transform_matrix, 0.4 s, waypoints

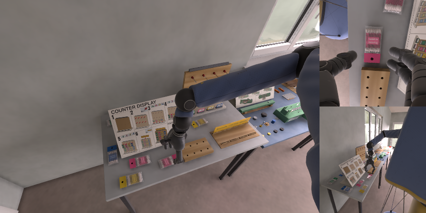R 501 -104 874, -3 11 -99, 97 26 0, 68, tips 0 -46 177, 15 45 178, -15 44 178. Base. Camera 138 -12 1593, 71 -5 -70, -8 -100 0
matrix: -0.255 0.966 -0.031 0.501 0.960 0.257 0.114 -0.104 0.118 0.000 -0.993 0.874; gripper: 0.068; thumb: 0.000 -0.046 0.177; index: 0.015 0.045 0.178; middle: -0.015 0.044 0.178
base: 0.000 0.000 0.000

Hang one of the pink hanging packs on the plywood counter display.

matrix: -0.253 0.967 -0.031 0.499 0.959 0.255 0.121 -0.096 0.125 0.001 -0.992 0.804; gripper: 0.069; thumb: 0.000 -0.046 0.176
